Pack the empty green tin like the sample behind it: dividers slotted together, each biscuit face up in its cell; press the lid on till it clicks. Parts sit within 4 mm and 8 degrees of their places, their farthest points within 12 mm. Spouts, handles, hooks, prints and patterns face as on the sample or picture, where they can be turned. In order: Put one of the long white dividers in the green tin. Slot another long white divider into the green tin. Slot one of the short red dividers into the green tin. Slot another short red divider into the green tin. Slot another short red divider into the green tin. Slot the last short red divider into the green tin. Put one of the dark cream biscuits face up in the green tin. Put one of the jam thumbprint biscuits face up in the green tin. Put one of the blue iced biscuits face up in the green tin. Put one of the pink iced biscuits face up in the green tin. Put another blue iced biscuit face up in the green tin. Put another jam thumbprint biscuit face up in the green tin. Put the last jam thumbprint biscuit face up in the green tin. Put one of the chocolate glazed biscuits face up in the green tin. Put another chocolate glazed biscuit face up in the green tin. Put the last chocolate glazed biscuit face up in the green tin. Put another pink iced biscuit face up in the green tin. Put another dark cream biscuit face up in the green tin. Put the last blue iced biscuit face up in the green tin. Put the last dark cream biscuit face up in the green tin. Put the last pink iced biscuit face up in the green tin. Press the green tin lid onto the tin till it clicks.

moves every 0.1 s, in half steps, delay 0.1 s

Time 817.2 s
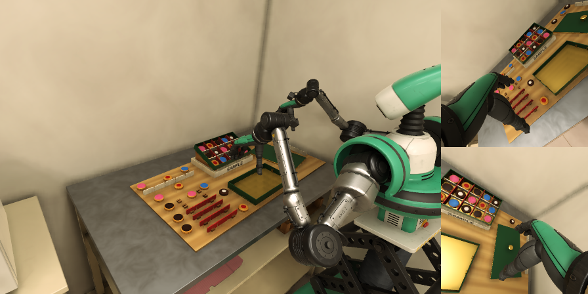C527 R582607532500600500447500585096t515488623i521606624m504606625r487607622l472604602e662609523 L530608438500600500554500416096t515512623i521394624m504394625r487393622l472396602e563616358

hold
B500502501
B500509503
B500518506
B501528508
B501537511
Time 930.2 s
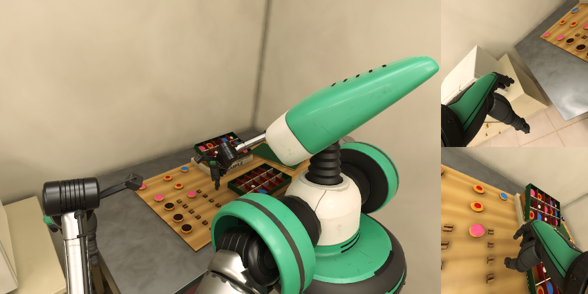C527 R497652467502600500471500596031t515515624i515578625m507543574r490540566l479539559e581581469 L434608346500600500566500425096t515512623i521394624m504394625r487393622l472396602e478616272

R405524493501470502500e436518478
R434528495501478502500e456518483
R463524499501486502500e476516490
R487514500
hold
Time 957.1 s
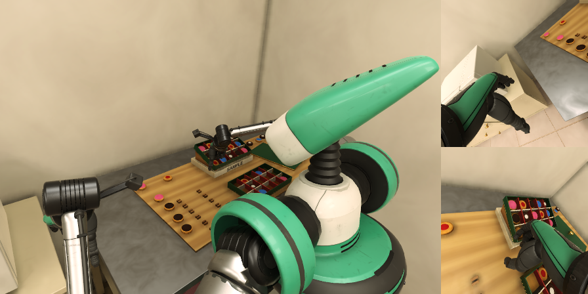C527 R492644494481598500501500600031t515515625i515578625m507543574r491540566l478539560e583581469 L434608346500600500566500425096t515512623i521394624m504394625r487393622l472396602e478616272

R382516505500480516500e423526476
R384522504500480516500e425534470
R388534504500480516500e424542464
R394544505500482516500
R415552503499484514500
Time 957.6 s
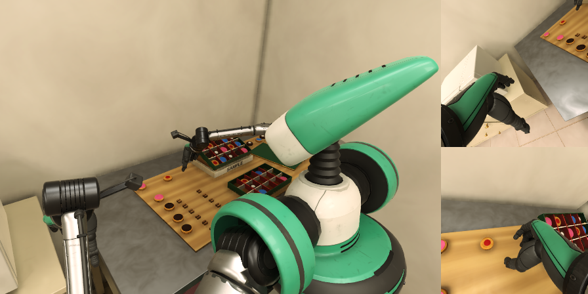C527 R462650495469595495484501599031t515515625i515578625m507543574r491540566l478539560e563590461 L434608346500600500566500425096t515512623i521394624m504394625r487393622l472396602e478616272

R445552503500488512500
R472538504500492509500
hold
hold
hold
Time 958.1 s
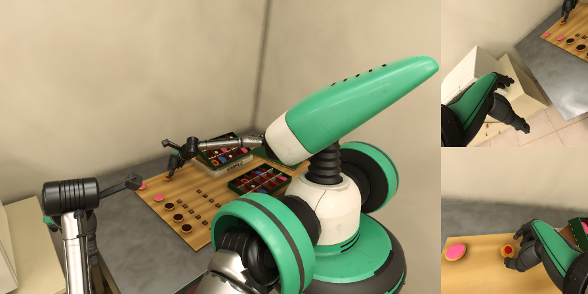C527 R452658495463593491476500597031t515515625i515578625m507543574r491540566l478539560e557596456 L434608346500600500566500425096t515512623i521394624m504394625r487393622l472396602e478616272

hold
hold
R500514500
R498528496499500498500
R494536497
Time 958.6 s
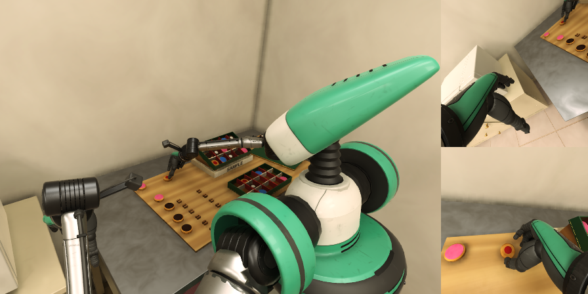C527 R452661495463593491476500597031t515515625i515578625m507543574r491540566l478539560e557598456 L434608346500600500566500425096t515512623i521394624m504394625r487393622l472396602e478616272

R491530496
R495518498
hold
R499504498
Rt500502500i500497500
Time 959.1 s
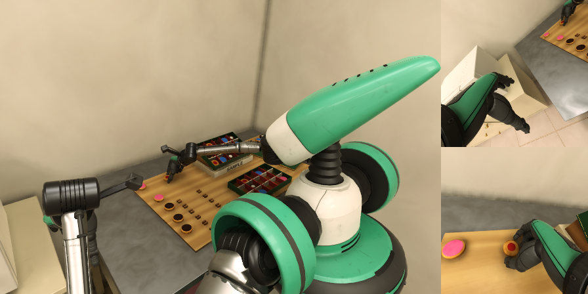C527 R450665494464593491476500597030t515516624i515578625m507543574r491540566l478539560e554600454 L434608346500600500566500424096t515512623i521394624m504394625r487393622l472396602e478616272

Rt500508500i500492500
Rt500502500i500498500
Rt501507499i501495499m500500499r500501498l501500499
Rt501511499i501492499m500500497r500500497l501500497
Ri501492499
Rm500500497r500500497l501500497
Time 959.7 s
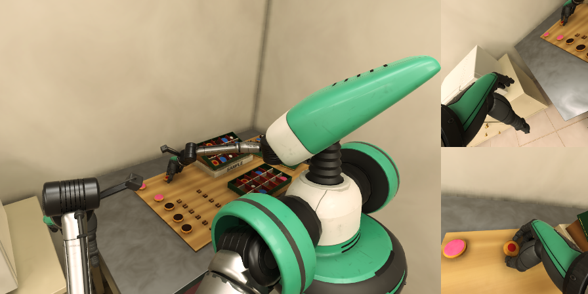C527 R450665494464593490476501597024t514518624i515571625m507543572r491540564l479539558e554600453 L434608346500600500566500425096t515512623i521394624m504394625r487393622l472396602e478616272

Rt501511498i500494499m500500497r500500497
Rm500500497l501500498
Rt501511498m500500497r499500497l500500498
Ri501493499m500500497l500500498
hold
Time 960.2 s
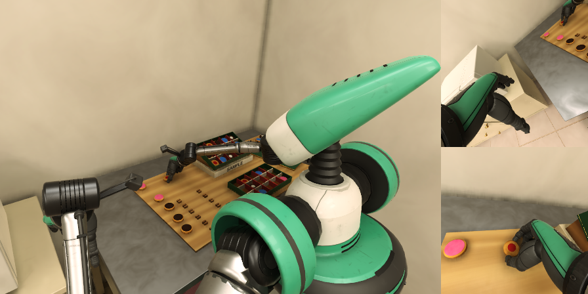C527 R450665494464593490476501597023t514519624i515571625m507544567r490540560l479539554e554600453 L434608346500600500566500425096t515512623i521394624m504394625r487393622l472396602e478616272

Rm500500497r500501498l500501498
hold
R500494504
R500478504m500501498r500501498l500501499
R504456503t501509499i501494499
R513440500t500505499i501496499m500501501r500502500l500501500e522460524
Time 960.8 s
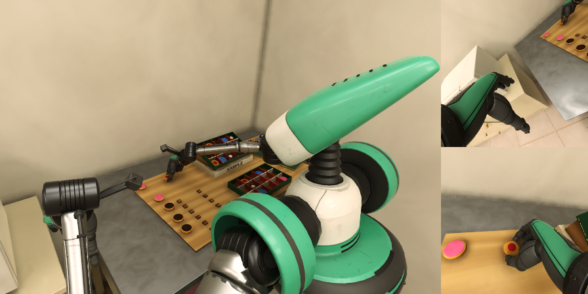C527 R450662495464593491476500597023t515520624i515571625m507544563r490541557l479541552e555598455 L434608346500600500566500425096t515512623i521394624m504394625r487393622l472396602e478616272

R538436502m500500503r500501502l500500502e548452542
R571444505m500500504e579450557
R596456509t500505500r500499502l501499502
R609464509
R613474507t500507499i500494499
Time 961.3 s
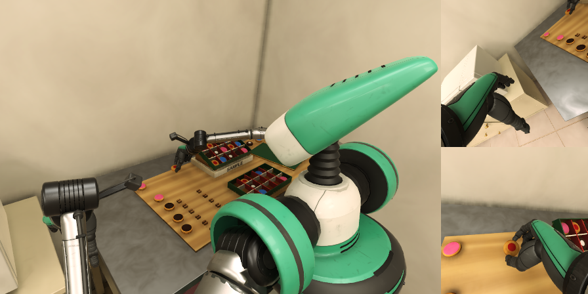C527 R465649496463593492477500597023t515520624i515572625m507545567r490542559l479540554e575588467 L434608346500600500566500424096t515512623i521394624m504394625r487393622l472396602e478616272

R613480507t500508499i500493499m500500499r499501499l500501499e613478532
R614486509t501509499i501492499m500500498e610484522
R614490509i501491499r500501498l500501498e614488513
R616494508m500500498r500501498e612494505
R614494509t500509498i501491498m500500498r500501498
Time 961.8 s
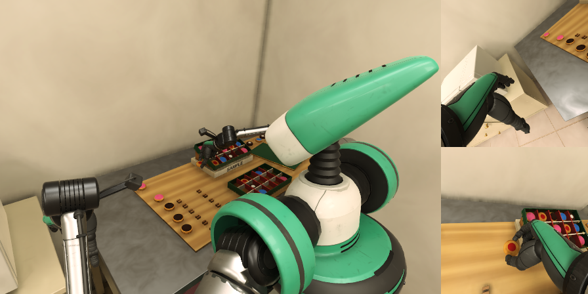C527 R493644497463593491477500597023t515521625i515572625m507545565r490542558l478541552e604584472 L434608346500600500566500425096t515512623i521394624m504394625r487393622l472396602e478616272

R614498509
R614498509
R616502508
R616504508
R614508509
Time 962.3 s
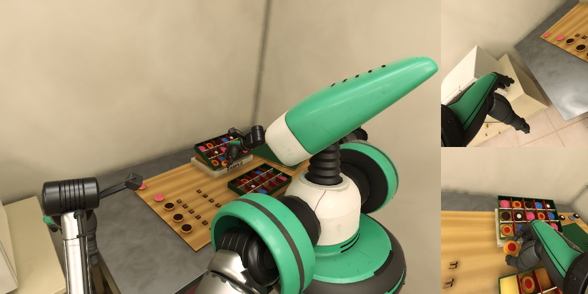C527 R522644499463593491477500597023t514521624i515571625m507545563r490543557l478541552e632587466 L434608346500600500566500425096t515512623i521394624m504394625r487393622l472396602e478616272

R614510509
R612514510t501508499i501493499l500501499
R612516510t501505499i501496499m500500501l501500500
R609524507m500500502r500499502l501499502
R604532507t500504499m500500503r500499503
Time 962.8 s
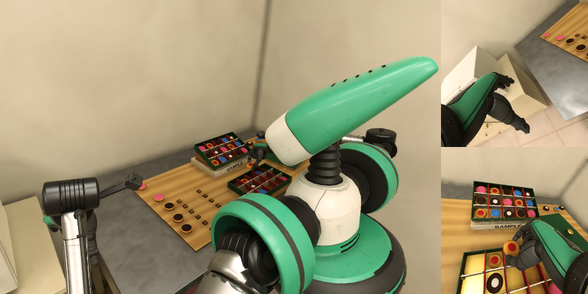C527 R550647501463593491476500597023t515520624i516572625m507545564r490543556l479542551e655592450 L434608346500600500566500425096t515512623i521394624m504394625r487393622l472396602e478616272

R585538506m500499503r500499503l500499502
R557536505e528512460
R531528503e513512477
hold
R503502501502500499500
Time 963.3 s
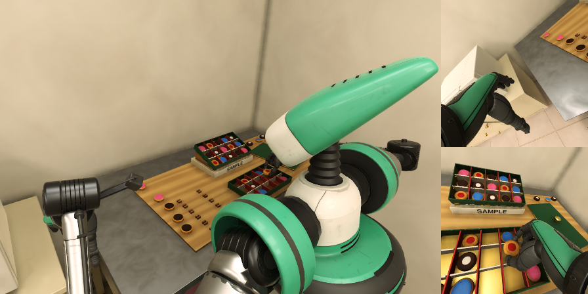C527 R566655502463593491476500597023t514520624i516572625m507544567r490542560l478540554e663595441 L434608346500600500566500425096t515512623i521394624m504394625r487393622l472396602e478616272

hold
hold
hold
R500506496
R502512492t501504500i500497500m500500501l500500501
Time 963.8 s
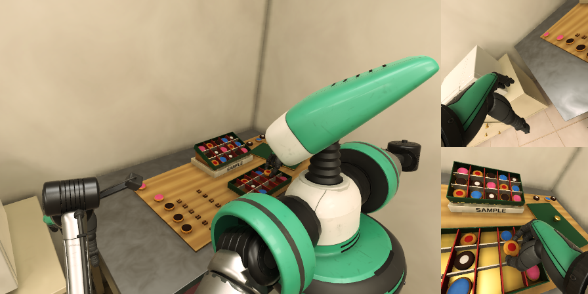C527 R566656502464593491476500597023t514520624i516572625m507544567r490542560l478540554e663595441 L434608346500600500566500425096t515512623i521394624m504394625r487393622l472396602e478616272

R503512494t500501500i500499500m500500501l500500501
Rt500499500i500501500m500500499l500500499
R500500500t500498500i500501500m500500499l500500499
Rt500498500i500502500
Rt500498500
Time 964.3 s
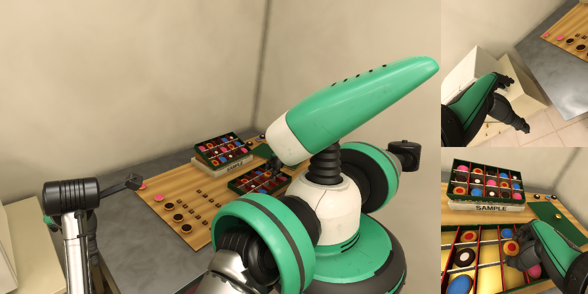C527 R566657501464593491476500597026t514518624i516574625m507544567r490542560l478540554e663595441 L434608346500600500566500425096t515512623i521394624m504394625r487393622l472396602e478616272

Ri500502500m500500502r500499501l501500502
Ri500502500m500500504r500500502
Rm500500505r500500502l500500502
Rt501499500m500500505r500500502l500500502
Ri500501500r500500502
